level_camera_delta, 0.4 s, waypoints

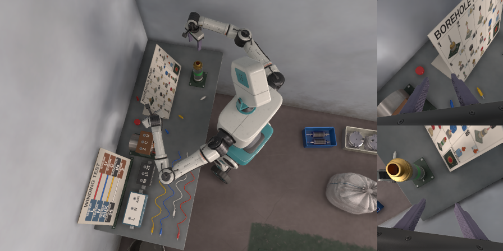R -32 1678 1046, 0 100 -1, -63 1 77, 76. L -308 1722 572, -23 88 41, 83 -4 55, 59. Base. Camera 1912, -4 96 28, 100 4 0

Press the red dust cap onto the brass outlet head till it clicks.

R499507501501500500500 L428575507493477497500 B500500500
